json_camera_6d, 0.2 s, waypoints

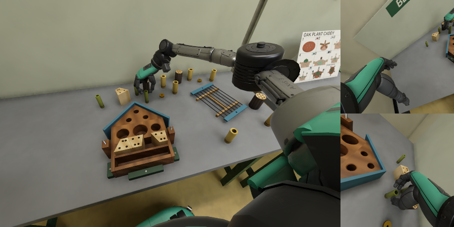R -118 -112 665, -5 67 74, -99 4 -11, 27, tips 15 26 124, 24 69 125, 7 69 125, -10 40 65, -21 39 60. L -469 -9 124, -5 67 74, 31 72 -62, 96, tips 15 12 123, 21 -106 124, 4 -106 125, -13 -107 122, -28 -104 102. Base. Head -28 43. Camera 503, 5 -67 -74
{"right": {"position": [-0.118, -0.112, 0.665], "rotation": [0.101, 0.744, -0.661, -0.993, 0.040, -0.106], "gripper": 0.027, "thumb": [0.015, 0.026, 0.124], "index": [0.024, 0.069, 0.125], "middle": [0.007, 0.069, 0.125], "ring": [-0.010, 0.040, 0.065], "little": [-0.021, 0.039, 0.060]}, "left": {"position": [-0.469, -0.009, 0.124], "rotation": [0.948, -0.206, 0.242, 0.315, 0.715, -0.624], "gripper": 0.096, "thumb": [0.015, 0.012, 0.123], "index": [0.021, -0.106, 0.124], "middle": [0.004, -0.106, 0.125], "ring": [-0.013, -0.107, 0.122], "little": [-0.028, -0.104, 0.102]}, "base": [0.000, 0.000, 0.000], "head": [-0.486, 0.750]}

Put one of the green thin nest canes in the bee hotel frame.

{"right": {"position": [-0.117, -0.110, 0.667], "rotation": [0.100, 0.744, -0.661, -0.994, 0.039, -0.106], "gripper": 0.023, "thumb": [0.015, 0.030, 0.123], "index": [0.024, 0.066, 0.124], "middle": [0.007, 0.066, 0.124], "ring": [-0.010, 0.040, 0.065], "little": [-0.021, 0.039, 0.059]}, "left": {"position": [-0.468, -0.009, 0.123], "rotation": [0.948, -0.206, 0.242, 0.315, 0.716, -0.624], "gripper": 0.096, "thumb": [0.015, 0.012, 0.123], "index": [0.021, -0.106, 0.124], "middle": [0.004, -0.106, 0.125], "ring": [-0.013, -0.107, 0.122], "little": [-0.028, -0.104, 0.102]}, "base": [0.000, 0.000, 0.000], "head": [-0.486, 0.750]}
